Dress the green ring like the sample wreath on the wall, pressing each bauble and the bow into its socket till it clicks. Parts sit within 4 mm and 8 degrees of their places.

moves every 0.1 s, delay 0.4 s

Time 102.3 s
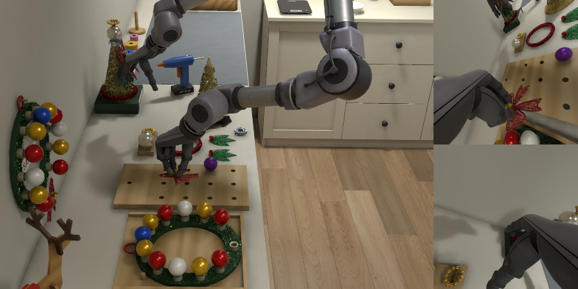C531 R438695671500600500409500542096t515488623i526605624m505606625r484606622l460602603e526599680 L473704556491598484564493424007t515466624i521442625m505447625r488458556l472461551e560619520

L524500470503518496500
L523500470503518496500
L524500470503518495500
L524500471504518495500
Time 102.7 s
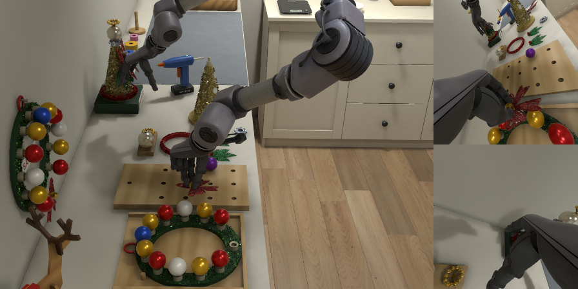C531 R438695671500600500409500542096t515488623i526605624m505606625r484606622l460602603e526599680 L483704544492599490540494409007t515466624i521442625m505447625r488457555l472460551e550599506

L526500468504519496500
L528504465504518496500
L527515467502512497500
L525527472501507498500
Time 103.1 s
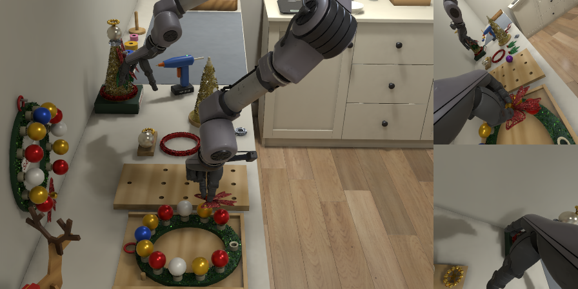C531 R438695671500600500409500542096t515488623i526605624m505606625r484606622l460602603e526599680 L493704531496600496514496401006t515466624i521442625m505447625r488457555l472460551e541588502

L516529483
L507525493500501499500
L501514499
hold
